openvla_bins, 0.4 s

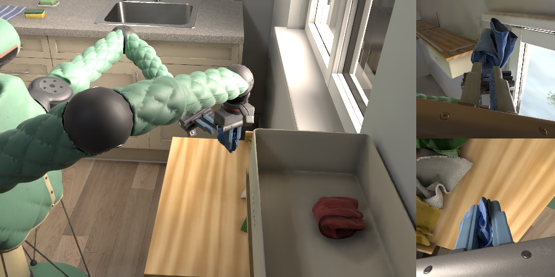R 70 15 1269, -3 82 57, -82 30 -48, 14. L 15 -32 1329, 58 43 -70, 78 -53 33, 12. Camera 933, 3 -83 -56

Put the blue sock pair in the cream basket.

128 105 105 127 101 109 32 128 128 128 128 128 128 29
